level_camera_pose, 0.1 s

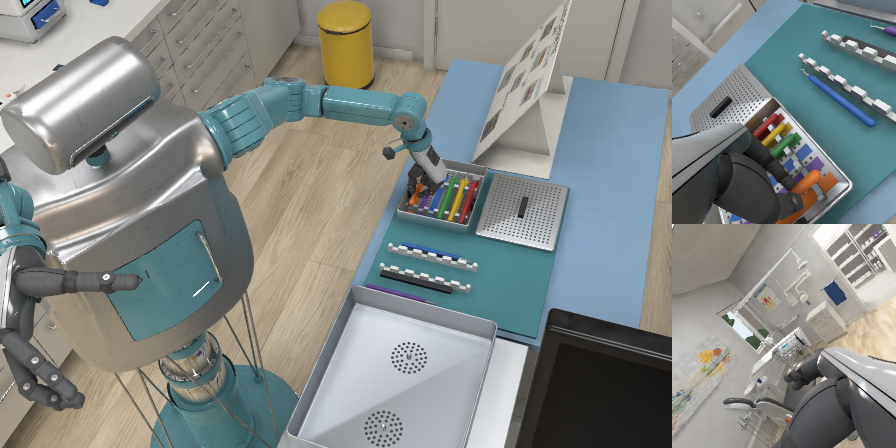R -271 527 344, 95 10 -30, -31 11 -94, 96, tips 15 -12 123, 21 106 124, 4 106 125. L 87 1170 1117, -35 93 14, -86 -38 33, 0, tips 15 -37 124, 17 -56 125, 6 -44 66. Base. Camera 1233, -7 75 66, 100 9 0
R432632336595510470469511406096t500500500i500500500m500500500 L522793529465593514414462533000t500500500i500500500m500500500 B500500500

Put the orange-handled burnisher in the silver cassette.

L520791530464592514414462533000t501488496i502511496m500500498
